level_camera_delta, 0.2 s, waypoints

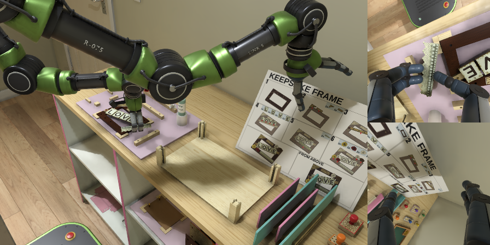R 383 442 757, 69 71 16, 69 -71 16, 126, tips 0 -75 146, 12 74 147, -12 74 147. L -171 720 936, 1 99 -12, -27 12 95, 17, tips 0 16 129, 12 -17 131, -12 -17 131. Base. Camera 769, 0 60 80, 100 -1 0

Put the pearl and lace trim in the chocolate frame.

R500500500i500500500m500500500 L482501509498526500485t500496498i500505498m500504498 B500500500
